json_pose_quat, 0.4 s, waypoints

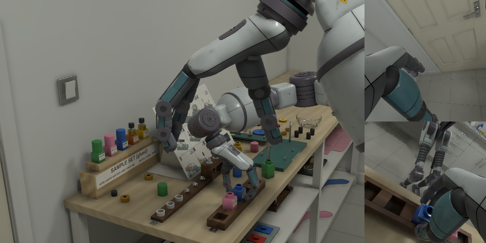R 604 -344 53, 0 -2 -100, -87 50 -1, 46, tips 21 25 153, 34 91 154, 9 91 155. L 699 398 518, 0 0 -100, -100 0 0, 119, tips 21 14 152, 30 -130 154, 6 -130 154. Base. Camera 731 994 733, 4 -95 -31, -100 -3 -3
{"right": {"position": [0.604, -0.344, 0.053], "rotation": [0.007, 0.502, -0.865, 0.008], "gripper": 0.046, "thumb": [0.021, 0.025, 0.153], "index": [0.034, 0.091, 0.154], "middle": [0.009, 0.091, 0.155]}, "left": {"position": [0.699, 0.398, 0.518], "rotation": [0.001, 0.707, -0.707, 0.000], "gripper": 0.119, "thumb": [0.021, 0.014, 0.152], "index": [0.030, -0.130, 0.154], "middle": [0.006, -0.130, 0.154]}, "base": [0.000, 0.000, 0.000]}

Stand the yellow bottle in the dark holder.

{"right": {"position": [0.604, -0.361, 0.103], "rotation": [0.004, 0.419, -0.908, 0.007], "gripper": 0.048, "thumb": [0.021, 0.023, 0.153], "index": [0.033, 0.093, 0.154], "middle": [0.009, 0.093, 0.154]}}
